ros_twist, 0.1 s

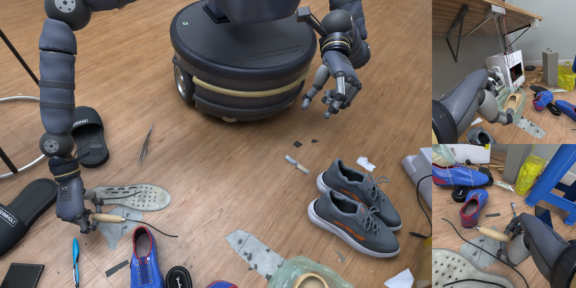R 437 -626 51, 18 34 -92, 89 -45 1, 6, tips 18 32 106, 18 61 108, 6 45 63, -10 42 56, -22 42 51. L 538 -132 373, 35 -58 -73, -86 12 -50, 41, tips 15 -9 117, 15 -86 118, 6 -43 75, -10 -40 66, -22 -39 60. Camera 835 -517 765, -56 30 -77, 40 91 7

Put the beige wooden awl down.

right_twist: {linear: {x: 0.074, y: 0.164, z: 0.141}, angular: {x: 0.06, y: -0.18, z: -0.09}}
right_gripper: {position: 0.000}
right_thumb: {thumb_x: 0.000, thumb_y: 0.000, thumb_z: 0.000}
right_index: {index_x: 0.000, index_y: 0.000, index_z: 0.000}
right_middle: {middle_x: 0.000, middle_y: 0.000, middle_z: 0.000}
right_ring: {ring_x: 0.000, ring_y: 0.000, ring_z: 0.000}
right_little: {little_x: 0.000, little_y: 0.000, little_z: 0.000}
left_twist: {linear: {x: 0.000, y: 0.000, z: 0.000}, angular: {x: 0.00, y: 0.00, z: 0.00}}
left_gripper: {position: 0.041}
left_thumb: {thumb_x: 0.000, thumb_y: 0.000, thumb_z: 0.000}
left_index: {index_x: 0.000, index_y: 0.000, index_z: 0.000}
left_middle: {middle_x: 0.000, middle_y: 0.000, middle_z: 0.000}
left_ring: {ring_x: 0.000, ring_y: 0.000, ring_z: 0.000}
left_little: {little_x: 0.000, little_y: 0.000, little_z: 0.000}
